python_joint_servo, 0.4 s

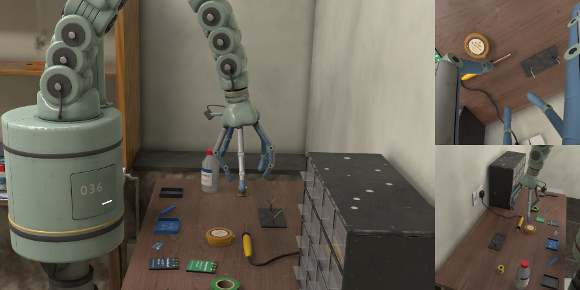R joints -44 11 -2 29 17 7 -23, 340 329 174, 10 16 -98, 57 80 19, 78, tips 0 -49 192, 135 -44 168, 25 35 192, -25 35 192, -136 -44 168. Torso joints 190. Camera 1235 -693 626, -68 68 -27, 70 71 3
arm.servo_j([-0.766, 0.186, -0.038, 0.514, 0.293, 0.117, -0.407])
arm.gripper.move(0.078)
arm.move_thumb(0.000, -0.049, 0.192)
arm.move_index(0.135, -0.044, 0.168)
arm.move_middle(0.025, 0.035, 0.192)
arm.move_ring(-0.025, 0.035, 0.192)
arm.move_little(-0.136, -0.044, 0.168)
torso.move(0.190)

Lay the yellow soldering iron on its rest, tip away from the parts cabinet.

arm.servo_j([-0.629, 0.221, 0.010, 0.527, 0.248, 0.048, -0.450])
arm.gripper.move(0.072)
arm.move_thumb(0.000, -0.044, 0.192)
arm.move_index(0.139, -0.046, 0.164)
arm.move_middle(0.025, 0.034, 0.192)
arm.move_ring(-0.025, 0.034, 0.192)
arm.move_little(-0.139, -0.046, 0.164)
